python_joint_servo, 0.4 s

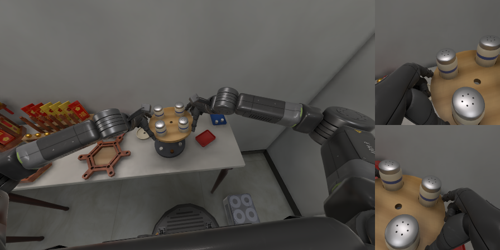R joints 71 44 -81 111 51 -54 74, 481 -56 193, -7 40 -91, 99 15 -1, 76, tips 13 -15 122, 15 110 122, 6 44 75, -10 40 66, -22 39 60. L joints 59 49 -70 124 35 -72 93, 453 110 193, 8 -40 -91, -98 -19 0, 75, tips 14 14 122, 15 -109 123, 6 -44 75, -10 -40 66, -22 -39 60. Torso joints 347. Base. Head -6 50. Camera 74 -6 653, 63 -6 -78, -10 -99 0
right.servo_j([1.247, 0.760, -1.420, 1.938, 0.894, -0.942, 1.285])
right.gripper.move(0.076)
right.move_thumb(0.013, -0.015, 0.122)
right.move_index(0.015, 0.110, 0.122)
right.move_middle(0.006, 0.044, 0.075)
right.move_ring(-0.010, 0.040, 0.066)
right.move_little(-0.022, 0.039, 0.060)
left.servo_j([1.025, 0.852, -1.216, 2.171, 0.613, -1.254, 1.617])
left.gripper.move(0.075)
left.move_thumb(0.014, 0.014, 0.122)
left.move_index(0.015, -0.109, 0.123)
left.move_middle(0.006, -0.044, 0.075)
left.move_ring(-0.010, -0.040, 0.066)
left.move_little(-0.022, -0.039, 0.060)
torso.move(0.347)
base.move(0.000, 0.000, 0.000)
head.move(-0.100, 0.876)

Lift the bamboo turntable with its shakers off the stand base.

right.servo_j([1.220, 0.978, -1.434, 2.060, 0.945, -0.832, 1.208])
right.gripper.move(0.061)
right.move_thumb(0.035, 0.011, 0.127)
right.move_index(0.021, 0.091, 0.127)
right.move_middle(0.006, 0.044, 0.074)
right.move_little(-0.021, 0.039, 0.059)
left.servo_j([1.009, 0.612, -1.268, 2.182, 0.480, -1.430, 1.742])
left.gripper.move(0.059)
left.move_thumb(0.034, -0.012, 0.127)
left.move_index(0.022, -0.082, 0.130)
left.move_little(-0.021, -0.039, 0.060)
head.move(-0.099, 0.874)
